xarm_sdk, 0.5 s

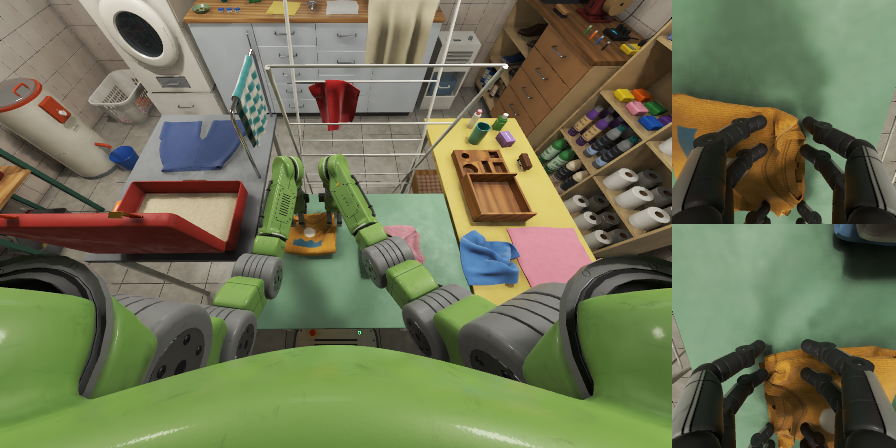R 528 7 850, -5 0 -100, -100 0 5, 38, tips 19 -27 147, 18 27 147, -18 27 147, -18 -27 147. L 526 142 849, -5 0 -100, 100 0 -5, 38, tips 18 27 147, 18 -27 147, -18 -27 147, -18 27 147. Base. Head 0 62. Camera 99 1 1603, 47 0 -88, 0 -100 0
right.set_servo_cartesian([528.3, 6.6, 850.1, 176.9, -0.1, -90.0])
right.set_gripper_position(259)
right.move_thumb(18.8, -27.4, 146.8)
right.move_index(18.4, 27.0, 146.7)
right.move_middle(-18.4, 27.2, 146.6)
right.move_ring(-18.4, -27.3, 147.0)
left.set_servo_cartesian([526.3, 142.5, 849.0, -177.1, -0.2, 89.7])
left.set_gripper_position(259)
left.move_thumb(18.1, 27.3, 146.8)
left.move_index(18.4, -27.1, 146.7)
left.move_middle(-18.4, -27.1, 147.0)
left.move_ring(-18.4, 27.1, 147.0)
base.move(0.0, 0.0, 0.0)
head.move(0.1, 62.0)

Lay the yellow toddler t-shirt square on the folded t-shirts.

right.set_servo_cartesian([526.8, 6.4, 835.3, 177.0, -0.1, -90.0])
right.set_gripper_position(257)
right.move_thumb(18.8, -27.3, 146.8)
right.move_index(18.4, 27.6, 146.7)
right.move_middle(-18.4, 27.0, 146.6)
right.move_ring(-18.4, -27.1, 147.0)
left.set_servo_cartesian([524.8, 141.9, 834.9, -177.1, -0.2, 89.7])
left.set_gripper_position(258)
left.move_thumb(18.1, 27.2, 146.8)
left.move_index(18.4, -26.9, 146.7)
left.move_middle(-18.4, -26.9, 147.0)
left.move_ring(-18.4, 26.9, 147.0)
base.move(0.1, 0.0, 0.0)
